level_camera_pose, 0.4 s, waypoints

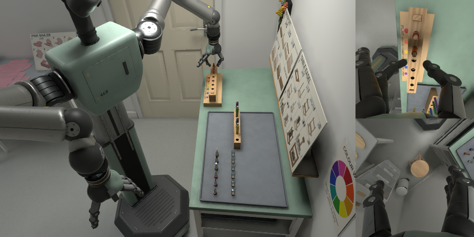R -265 690 361, 0 100 0, 72 0 70, 126, tips 0 -75 145, 23 74 147, 0 74 147, -23 74 147. L 111 940 1395, -2 100 1, 99 2 -14, 32, tips 0 26 145, 23 -91 138, 0 -23 147, -23 -95 136. Base. Camera 1114, -9 70 71, 99 12 0
R434673340500600500572500570126t500500500i500500500m500500500r500500500 L528735599498600501599502486032t500500500i500500500m500500500r500500500 B500500500

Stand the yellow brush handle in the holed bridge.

L533733564498600501599503486048t500507500i500489491m500492500r500492494
